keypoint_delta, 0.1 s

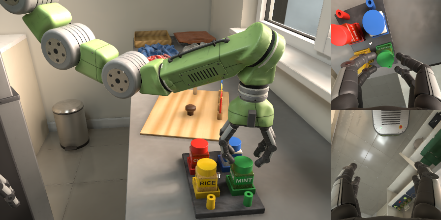R -352 371 340, 0 100 0, 77 0 64, 126, tips 18 -74 147, 18 74 147, -18 74 147, -18 -74 147. L 175 391 527, 0 100 0, 98 0 -22, 43, tips 18 29 146, 18 -30 147, -18 -29 147, -18 29 146. Base. Camera 508, -1 46 89, 100 2 0

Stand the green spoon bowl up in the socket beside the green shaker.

R500500500500500500500500500 L501499505495500501503500498t500500500i500500500r500500500 B500500500
